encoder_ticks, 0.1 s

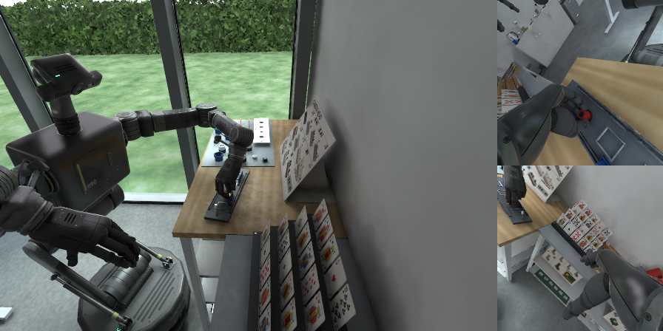R joints 85 64 -32 111 -90 99 -165, 450 -299 232, 1 0 -100, 88 48 1, 96, tips 15 -12 123, 21 106 124, 4 106 125, -13 107 122, -28 104 102. L joints 94 48 -82 90 117 -77 -65, 494 177 34, 3 4 -100, 25 97 5, 11, tips 15 -33 124, 24 -61 125, 6 -57 124, -10 -43 56, -22 -42 51. Torso joints 183. Base. Camera 837 -506 654, -29 78 -55, 94 33 -3
3018,2775,1685,3316,1026,3169,171,96,15,-12,123,21,106,124,4,106,125,-13,107,122,-28,104,102,3119,2594,1113,3077,3375,1169,1307,11,15,-33,124,24,-61,125,6,-57,124,-10,-43,56,-22,-42,51,183,0,0,2048

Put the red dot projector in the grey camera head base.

3018,2775,1685,3315,1026,3169,170,96,15,-12,123,21,106,124,4,106,125,-13,107,122,-28,104,102,3117,2589,1112,3074,3373,1173,1305,0,13,-54,116,21,-51,121,6,-53,123,-10,-43,56,-22,-42,51,183,0,0,2048
